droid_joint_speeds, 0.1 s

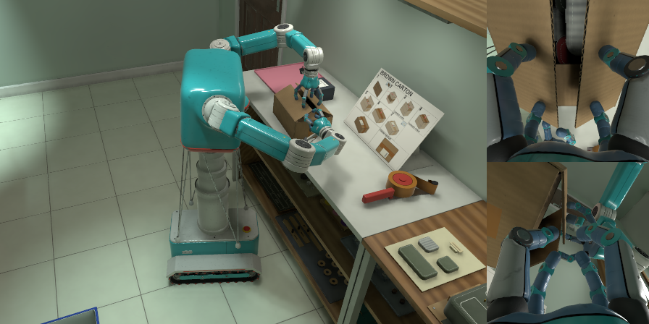R joints 71 56 -82 93 6 54 82, 438 -62 143, -24 97 -1, 25 7 97, 31, tips 0 -23 124, 22 0 123, 0 22 123, -22 0 123. L joints 97 38 -71 96 99 -93 -41, 442 64 150, 1 -1 -100, 50 87 0, 89, tips 0 51 123, 52 0 123, 0 -52 123, -51 0 124. Torso joints 353. Base. Camera 20 -1609 1112, 6 79 -61, 100 -6 2

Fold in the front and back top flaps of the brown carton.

[0.16, 0.28, 0.06, 0.05, 0.05, 0.19, 0.21, 0.76, 0.000, 0.000, 0.000, 0.000, 0.000, 0.000, 0.000, 0.000, 0.000, 0.000, 0.000, 0.000, -0.11, 0.02, -0.05, 0.08, -0.10, 0.08, 0.02, 0.32, 0.000, 0.000, 0.000, 0.000, 0.000, 0.000, 0.000, 0.000, 0.000, 0.000, 0.000, 0.000, -0.002, 0.000, 0.000, 0.00]
